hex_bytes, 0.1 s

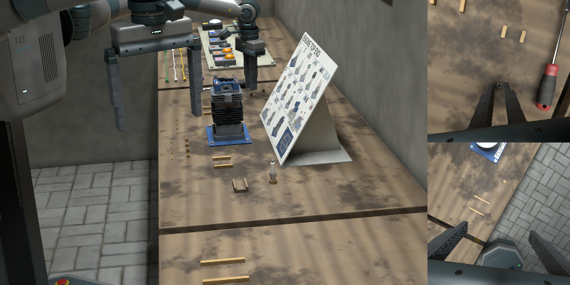R -116 385 1139, 0 100 0, -91 0 -41, 128. L 92 695 2335, 0 100 0, -46 0 89, 20. Base. Camera 734, -2 36 93, 100 6 0

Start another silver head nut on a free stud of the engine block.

80080080080080080000080180582E7FC7F67FFD78800800800
